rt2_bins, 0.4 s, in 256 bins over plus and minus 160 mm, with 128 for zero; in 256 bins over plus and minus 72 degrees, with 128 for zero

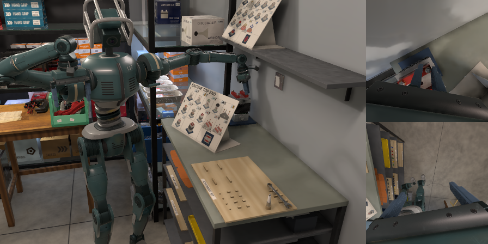R 360 -298 418, 0 0 -100, 0 -100 0, 110. L 181 831 202, 25 13 -96, 50 -87 2, 21. Base. Camera 1558 -639 842, -75 53 -40, 58 82 1

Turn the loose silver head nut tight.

0 128 128 128 128 128 128 0 128 128 127 127 129 210 205 128 128 128
